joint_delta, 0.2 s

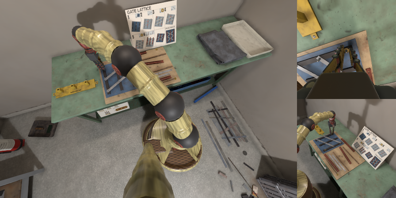R joints -44 41 19 49 -1 70 -45, 589 537 48, 2 0 -100, 100 0 2, 18. Torso joints 29. Base. Camera 33 194 714, 36 -3 -93, -6 -100 1

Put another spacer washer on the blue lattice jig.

R500501500499500501500513
